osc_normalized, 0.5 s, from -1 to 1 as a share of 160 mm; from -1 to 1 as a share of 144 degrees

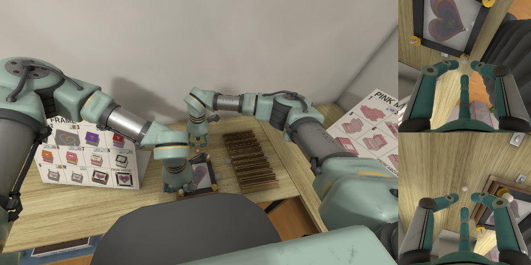R 532 -83 82, 0 0 -100, -97 26 0, 28, tips 0 -22 146, 20 11 147, -19 11 146. L 326 11 128, 0 0 -100, -64 -77 0, 28, tips 0 22 146, 19 -11 147, -19 -11 147. Base. Camera 103 -14 668, 63 -11 -77, -17 -98 0

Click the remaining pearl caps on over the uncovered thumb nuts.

[0.005, -0.006, -0.257, 0.000, 0.000, -0.003, 0.61, 0.000, 0.000, 0.000, 0.000, 0.000, 0.000, 0.000, 0.000, 0.000, 0.000, 0.000, 0.000, 0.000, 0.000, 0.000, 0.61, 0.000, 0.000, 0.000, 0.000, 0.000, 0.000, 0.000, 0.000, 0.000, 0.000, 0.000, 0.000]
